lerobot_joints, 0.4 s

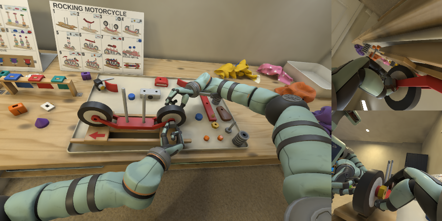R joints 75 71 -72 70 -35 106 72, 517 -234 98, -52 66 -54, 28 73 62, 23, tips 13 14 104, 13 64 106, 5 37 62. L joints 71 14 -72 112 4 -62 -27, 455 -207 91, 93 -37 8, 32 88 36, 9, tips 12 -24 104, 13 -53 105, 5 -38 52. Torso joints 115. Base. Head -25 31. Camera 237 -39 453, 58 -36 -73, -39 -91 13
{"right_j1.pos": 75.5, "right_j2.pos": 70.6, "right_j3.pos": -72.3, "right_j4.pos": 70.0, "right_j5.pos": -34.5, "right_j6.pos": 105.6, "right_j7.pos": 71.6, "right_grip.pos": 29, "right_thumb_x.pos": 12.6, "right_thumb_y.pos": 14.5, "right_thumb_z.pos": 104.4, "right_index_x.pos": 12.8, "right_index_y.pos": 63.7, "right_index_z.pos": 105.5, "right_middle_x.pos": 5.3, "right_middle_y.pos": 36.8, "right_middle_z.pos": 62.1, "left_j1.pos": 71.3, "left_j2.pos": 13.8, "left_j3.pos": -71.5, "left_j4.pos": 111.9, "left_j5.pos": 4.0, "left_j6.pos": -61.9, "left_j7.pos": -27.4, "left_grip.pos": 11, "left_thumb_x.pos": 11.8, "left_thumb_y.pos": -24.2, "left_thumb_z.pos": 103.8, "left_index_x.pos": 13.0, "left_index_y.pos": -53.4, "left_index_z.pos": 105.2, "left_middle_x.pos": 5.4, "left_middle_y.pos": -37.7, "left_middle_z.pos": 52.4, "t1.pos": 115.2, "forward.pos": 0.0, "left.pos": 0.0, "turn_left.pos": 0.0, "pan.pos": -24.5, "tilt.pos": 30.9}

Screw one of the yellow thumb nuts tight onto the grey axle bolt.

{"right_j1.pos": 75.7, "right_j2.pos": 70.2, "right_j3.pos": -72.4, "right_j4.pos": 69.4, "right_j5.pos": -35.0, "right_j6.pos": 106.5, "right_j7.pos": 71.3, "right_grip.pos": 22, "right_thumb_x.pos": 12.6, "right_thumb_y.pos": 19.5, "right_thumb_z.pos": 104.4, "right_index_x.pos": 12.8, "right_index_y.pos": 57.7, "right_index_z.pos": 105.5, "right_middle_x.pos": 5.3, "right_middle_y.pos": 36.9, "right_middle_z.pos": 61.4, "left_j1.pos": 67.3, "left_j2.pos": 12.2, "left_j3.pos": -68.4, "left_j4.pos": 111.5, "left_j5.pos": 4.2, "left_j6.pos": -60.2, "left_j7.pos": -33.2, "left_grip.pos": 0, "left_thumb_x.pos": 15.6, "left_thumb_y.pos": -54.0, "left_thumb_z.pos": 90.0, "left_index_x.pos": 18.6, "left_index_y.pos": -23.9, "left_index_z.pos": 90.3, "left_middle_x.pos": 5.4, "left_middle_y.pos": -37.7, "left_middle_z.pos": 52.3, "t1.pos": 115.1, "forward.pos": 0.0, "left.pos": 0.1, "turn_left.pos": 0.0, "pan.pos": -24.4, "tilt.pos": 30.9}
